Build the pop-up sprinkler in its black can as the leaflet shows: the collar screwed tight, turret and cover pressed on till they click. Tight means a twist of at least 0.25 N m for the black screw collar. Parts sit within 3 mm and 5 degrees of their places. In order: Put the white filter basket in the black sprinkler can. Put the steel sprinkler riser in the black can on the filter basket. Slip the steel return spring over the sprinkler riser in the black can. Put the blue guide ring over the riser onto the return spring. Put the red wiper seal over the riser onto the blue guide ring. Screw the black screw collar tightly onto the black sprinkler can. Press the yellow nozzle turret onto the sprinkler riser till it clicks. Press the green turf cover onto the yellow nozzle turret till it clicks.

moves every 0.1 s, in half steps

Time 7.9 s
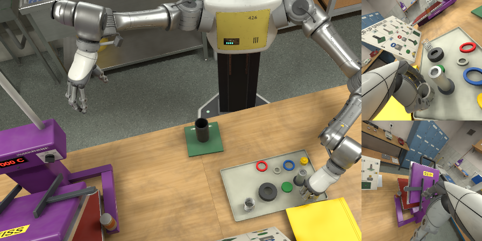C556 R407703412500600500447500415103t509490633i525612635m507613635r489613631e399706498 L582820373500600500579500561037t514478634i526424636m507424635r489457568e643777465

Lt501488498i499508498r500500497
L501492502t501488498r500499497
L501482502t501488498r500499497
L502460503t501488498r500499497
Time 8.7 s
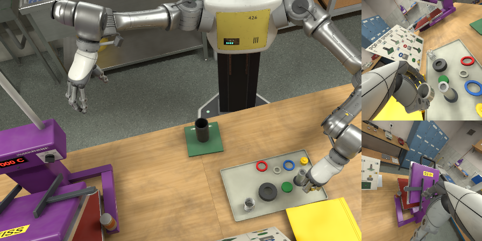C556 R407702412500600500447500415103t509490633i525612635m507613635r489613631e399706498 L580800375500600499580500560037t514478634i526424635m507424635r489454561e644769463

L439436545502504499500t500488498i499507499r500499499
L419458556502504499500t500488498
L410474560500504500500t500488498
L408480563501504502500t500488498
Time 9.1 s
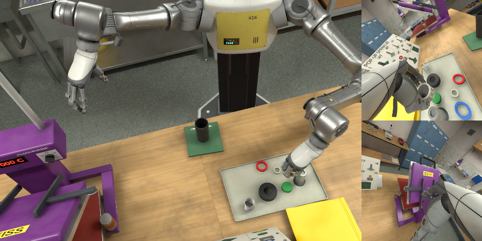C556 R407703412500600500447500415103t509490633i525612635m507613635r489613631e399706498 L562792386501600499582500558037t514478634i526424636m507424635r489454560e643766461

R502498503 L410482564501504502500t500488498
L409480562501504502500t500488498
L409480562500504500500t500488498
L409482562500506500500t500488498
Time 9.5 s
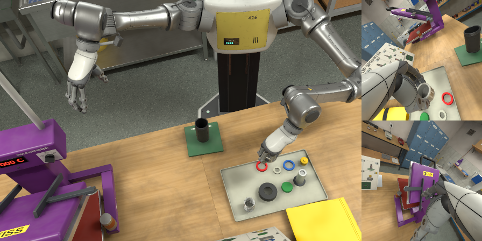C556 R407703412500600500447500415103t509490633i525612635m507613635r489613631e399706498 L546789398501600500583500556037t514478634i526424636m507424635r489454560e636767458

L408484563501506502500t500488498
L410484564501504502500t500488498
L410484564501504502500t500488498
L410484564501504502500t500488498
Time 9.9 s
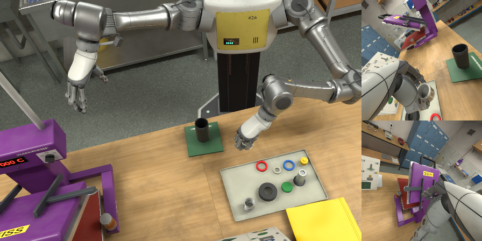C556 R407703412500600500447500415103t509490633i525612635m507613635r489613631e399706498 L523785412500600500585500553037t514478634i526424636m507424635r489454560e625767453

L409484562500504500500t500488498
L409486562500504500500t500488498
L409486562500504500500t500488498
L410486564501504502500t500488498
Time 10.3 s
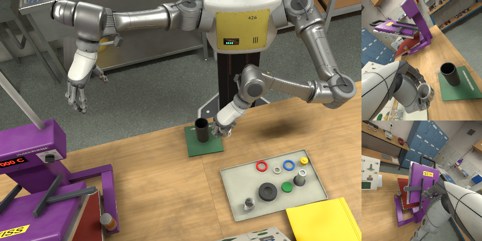C556 R407703412500600500447500415103t509490633i525612635m507613635r489613631e399706498 L504782425501600500586499551037t514478634i526424636m507424635r489454560e609765448

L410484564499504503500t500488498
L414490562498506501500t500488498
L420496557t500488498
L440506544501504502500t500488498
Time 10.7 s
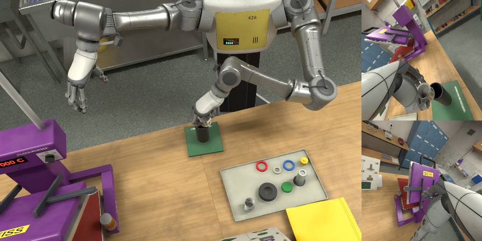C556 R407703412500600500447500415103t509490633i525612635m507613635r489613631e399706498 L486781437500600500588500548037t514478634i526424636m507424635r489454560e592763445

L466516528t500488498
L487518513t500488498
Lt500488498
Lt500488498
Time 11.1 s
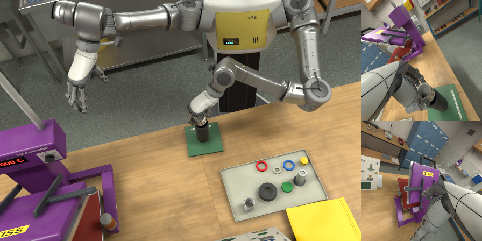C556 R407703412500600500447500415103t509490633i525612635m507613635r489613631e399706497 L483784439500600500588500547037t514478634i526424636m507424635r489454560e588765446

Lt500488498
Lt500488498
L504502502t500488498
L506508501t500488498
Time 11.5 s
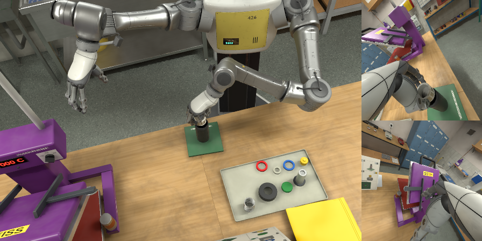C556 R407703412500600500447500415103t509490633i525612635m507613635r489613631e399706498 L483785439500600500588500547037t514478634i526424636m507424635r489454560e588766446

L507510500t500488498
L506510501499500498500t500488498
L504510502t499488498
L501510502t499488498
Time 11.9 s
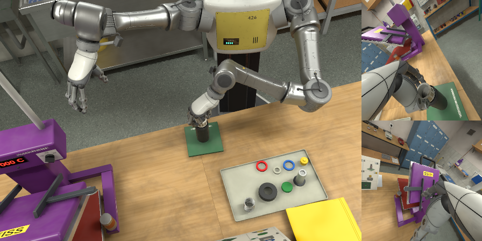C556 R407703412500600500447500415103t509490633i525612635m507613635r489613631e399706498 L483787439501600500588499547037t514478634i526424636m507424635r489454560e589767446

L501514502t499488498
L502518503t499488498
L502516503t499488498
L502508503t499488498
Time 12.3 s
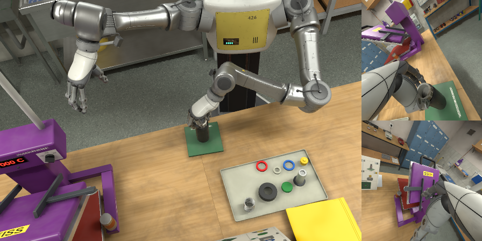C556 R407703412500600500447500415103t509490633i525612635m507613635r489613631e399706498 L483791439501600500588499547037t514478634i526424636m507424635r489454560e589770447

Lt499488498
Lt499488498
Lt499488498
Lt500494499i500504499m500502499
Lt500499500i500500501m500500501
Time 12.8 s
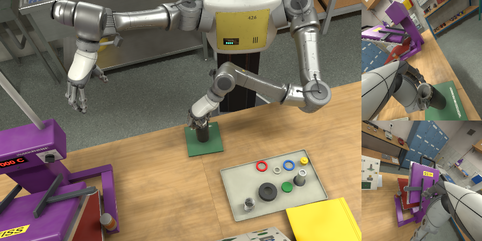C556 R407703412500600500447500415103t509490633i525612635m507613635r489613631e399706498 L483791439500600500588500547038t514478634i526424636m507424635r489454560e589770447

Lt500501500i500499500m500499500
hold
Lt500501500i500499499m500498500
Li500498500m500498500
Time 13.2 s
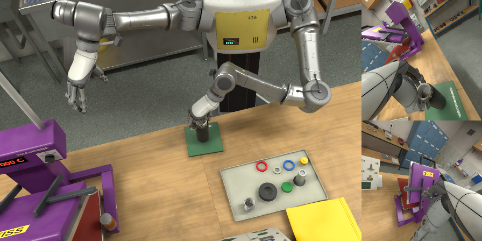C556 R407703412500600500447500415103t509490633i525612635m507613635r489613631e399706498 L483791439500600500588500547041t513480634i526423636m507423635r489454560e589770447

Lt499504500i500495500m500493501r500500501
Lt499505500i500493500m500490501r500502505
Lt500503500m500490501r500501506
Lt500500499m500497500r500501506
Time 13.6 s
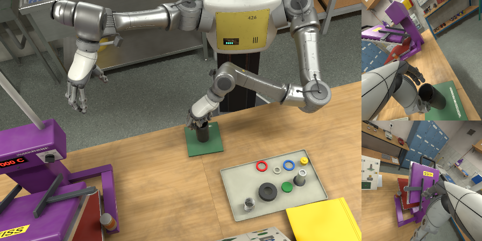C556 R407703412500600500447500415103t509490633i525612635m507613635r489613631e399706498 L483791439501600500588499547054t513484634i526416636m507413636r489455565e589770447

Lt500499500m500501500r500501506
Lt500499500
Lr500501503
hold
L503498501
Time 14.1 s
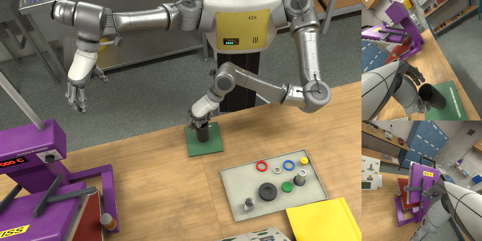C556 R407703412500600500447500415103t509490633i525612635m507613635r489613631e399706498 L483791439501600500588499547052t513483634i526415636m507415636r489457571e589770447

hold
L507488500
L512470496
L535462483
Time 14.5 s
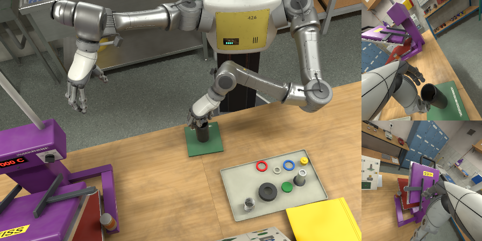C556 R407703412500600500447500415103t509490633i525612635m507613635r489613631e399706498 L484787438500600500588500547052t513483634i526415636m507415636r489457571e590768446

L567470466e559482498
L589480453e582484502
L597488448e586494509
L599492446e585498514
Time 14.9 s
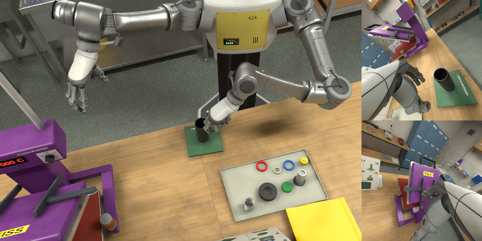C556 R407703412500600500447500415103t509490633i525612635m507613635r489613631e399706497 L503784428500600500588500547052t513483634i526415636m507415636r489457571e605765447

L597496448
L597498448
L597500448
L599504446
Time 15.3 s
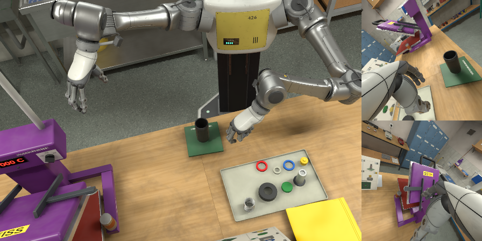C556 R407703412500600500447500415103t509490633i525612635m507613635r489613631e399706498 L521784418500600500588500547052t513483634i526415636m507415636r489457571e623765451

L599506446
L599510446
R502498503 L597514448
L596518449
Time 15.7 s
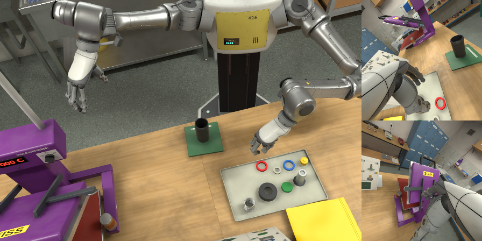C556 R407703412500600500447500415103t509490633i525612635m507613635r489613631e399706498 L544787404500600500588500547052t513483634i526415636m507415636r489457571e636765457

L596522449
L596522449
L596524449
L594528450
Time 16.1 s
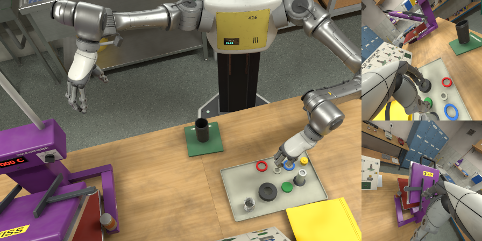C556 R407703412500600500447500415103t509490633i525612635m507613635r489613631e399706498 L564792393500600500588500547052t513483634i526415636m507415636r489457571e645766463

L586534455
L567538466
L538540481
L515532494
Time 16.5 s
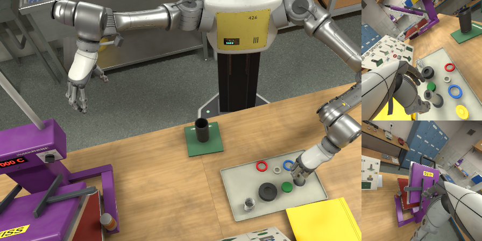C556 R407703412500600500447500415103t509490633i525612635m507613635r489613631e399706498 L575800387500600500588500547052t513483634i526415636m507415636r489457571e648768466

hold
hold
L499498503
hold
L501502502t501497500i500504500m500504500
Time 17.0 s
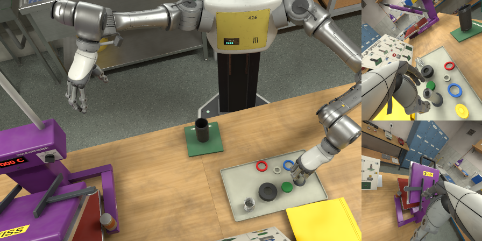C556 R407703412500600500447500415103t509490633i525612635m507613635r489613631e399706498 L575802386500600500588500547052t513483634i526415636m507415636r489457571e648769466

L499510503t500496499i499503499m500503499
L499518503t501487498i499507499m500506498r500500498
L499522503t500499500i500501500m500502500r500500501
L501522502t500496500i500503500m500503500r501500500
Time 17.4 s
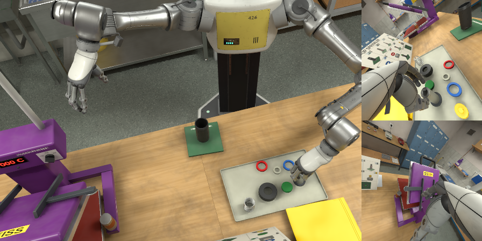C556 R407703412500600500447500415103t509490633i525612635m507613635r489613631e399706498 L575805386501600500588499547038t515475633i525421635m507420634r489457570e648771467

L501518502t499505501i500498501m500499501r500500501
L501510502i500499500
hold
Lt500501500
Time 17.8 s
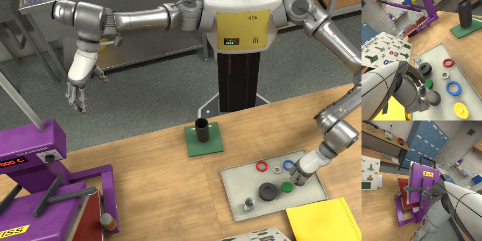C556 R407703412500600500447500415103t509490633i525612635m507613635r489613631e399706498 L575808386501600500588499547043t514479634i525420635m507420635r489457571e647772467

L502498503
hold
Lt501496500i500503500m500503500
Lt501495500i500504500m500505500
Li500504500m500505500
Lt501496500i500504500m500505500
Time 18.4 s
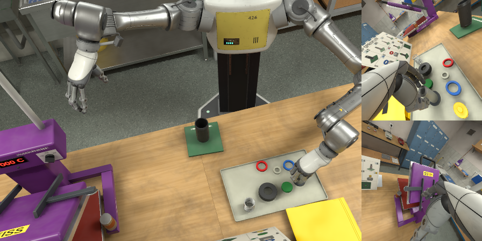C556 R407703412500600500447500415103t509490633i525612635m507613635r489613631e399706498 L575808386500600500588500547035t514475634i525423635m507424635r489457571e648772467

Lt501497500i500504500m500505500
Lt501497500i500504500m500505500
Lt501496500i500504500m500505500
Li500504500m500505500
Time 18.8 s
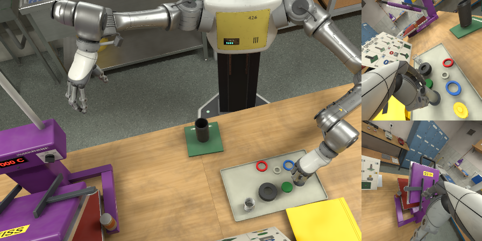C556 R407703412500600500447500415103t509490633i525612635m507613635r489613631e399706498 L575808386501600500588500547026t515472634i525428635m507430635r489457571e648772467

Lt500501500i500504500m500502500
Lt500499500i500499500
Lt501494499i500501500m500502499r500500499
Lt501488498i499502499m500504498r500500497
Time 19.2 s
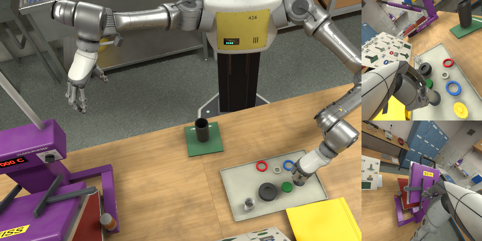C556 R407703412500600500447500415103t509490633i525612635m507613635r489613631e399706498 L575808386501600500588499547025t515472634i526429635m507431636r489457571e648772467

Lt501487497i499505499m500506498
Lt501489497r500500497
Lt501489497i500506498m500507497r500500497
Lt501489497r500500497
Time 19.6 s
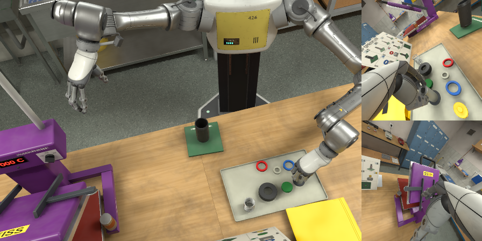C556 R407703412500600500447500415103t509490633i525612635m507613635r489613631e399706498 L575808386501600500588499547023t515470634i526430635m507432635r489457566e648772467

L499492503t501489497r500499497
L499482503t501489497i499505499m500506498r500499497
L491466508t501488497r500499497
L474450518t501488497r500499497
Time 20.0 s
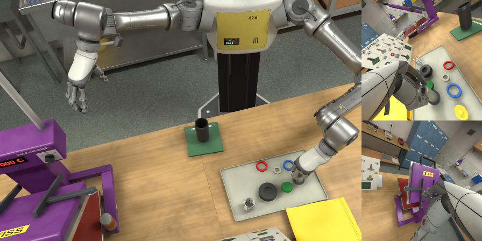C556 R407703412500600500447500415103t509490633i525612635m507613635r489613631e399706498 L574803387500600500588500547023t515470634i526430635m507432635r489455562e648771467

L453442530t501489498
L432444542t501489498r500499498
L417448549t501489498r500498499
L413452553t501488497
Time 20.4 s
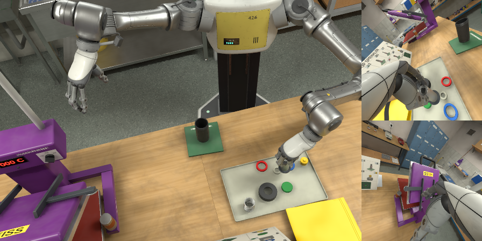C556 R407703412500600500447500415103t509490633i525612635m507613635r489613631e399706498 L558792396501600500588499547023t515470634i526430635m507432635r489453560e644767463

L411454554t501488497
L412454556t501488497
L411456554t501488497
L413460553t501488497
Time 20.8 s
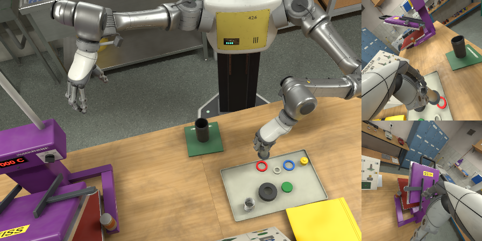C556 R407703412500600500447500415103t509490633i525612635m507613635r489613631e399706498 L542784406501600500588499547023t515470634i526430635m507432635r489453560e636764457

L411462554t501488497e444480468
L412464556t501488497m499506498
L410466557t501488497
L408468556499502503500t501488497
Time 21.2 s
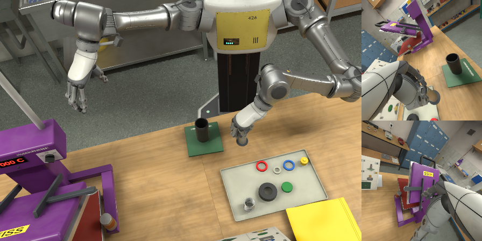C556 R407703412500600500447500415103t509490633i525612635m507613635r489613631e399706498 L520776418501600500588499547023t515470634i526430635m506432635r489453560e623760450

L408472556t501488497
L408476556t501488497
L410478557t501488497
L409478558t501488497
